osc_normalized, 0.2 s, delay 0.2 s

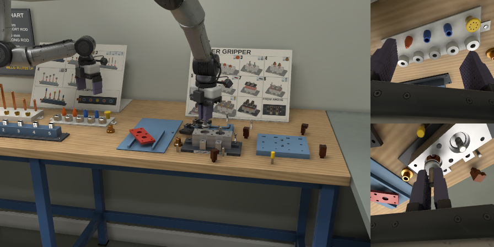R 271 -553 116, 0 0 -100, -2 -100 0, 9. L 200 -12 125, 0 0 -100, 0 -100 0, 94. Base. Camera -745 -1335 573, 71 61 -36, 65 -76 0

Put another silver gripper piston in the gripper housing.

[-0.005, -0.002, -0.006, 0.000, 0.000, 0.000, 1.00, 0.000, 0.000, 0.000, 0.000, 0.000, 0.000, -1.00, 0.000, 0.000, 0.000]
